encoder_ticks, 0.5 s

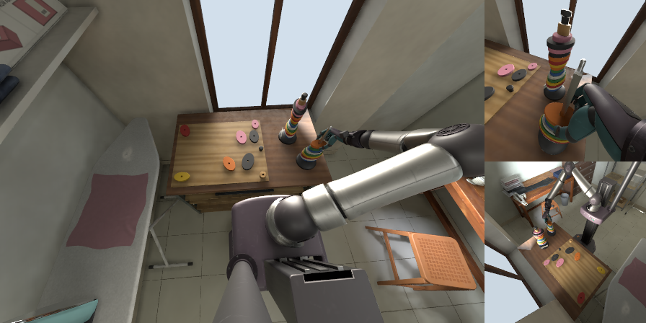R joints 75 58 29 92 33 37 -77, 455 -294 1003, 0 42 -91, 100 0 0, 30, tips 15 15 125, 15 75 125, 6 45 63, -10 42 56, -22 42 51. Torso joints 846. Base. Camera 6 146 1713, 46 -3 -89, -7 -100 0
2906,2704,2383,3091,2419,2469,1170,30,15,15,125,15,75,125,6,45,63,-10,42,56,-22,42,51,846,0,0,2048

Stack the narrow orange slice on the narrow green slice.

2906,2719,2383,3089,2420,2458,1159,16,16,20,124,15,70,125,6,44,63,-10,43,56,-21,42,51,847,0,0,2048
